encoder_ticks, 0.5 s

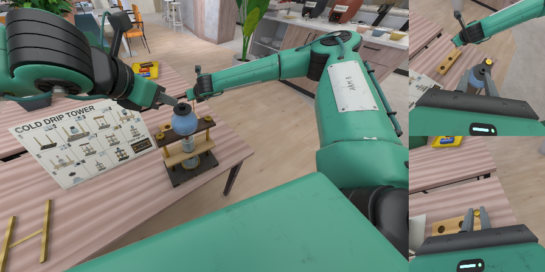R joints 106 37 -121 100 -131 46 79, 743 -176 935, 72 10 -69, 14 -99 1, 15. L joints 111 34 -82 129 -98 61 50, 450 -35 1149, 41 -59 -70, -82 -57 0, 34. Torso joints 576. Base. Camera 129 -27 1362, 61 -21 -77, -33 -94 0
3256,2469,677,3190,555,2574,2949,15,3310,2434,1118,3518,937,2745,2617,34,576,0,0,2048

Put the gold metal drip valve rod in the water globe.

3420,2570,676,3335,746,2545,2735,0,3310,2580,1080,3554,882,2809,2690,60,575,0,0,2048
